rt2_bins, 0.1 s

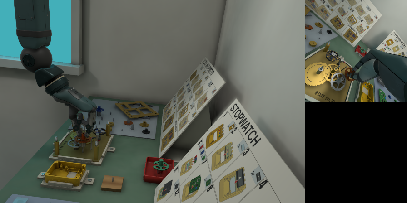R 446 -281 878, 4 -3 -100, 79 -61 5, 0, tips 15 37 125, 16 58 125, 7 45 63. Base. Camera 257 -950 1230, 49 80 -33, 87 -49 10

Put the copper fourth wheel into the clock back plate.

0 128 128 126 128 128 128 255 128 128 128 128 128 128 128 128 128 128 128 128
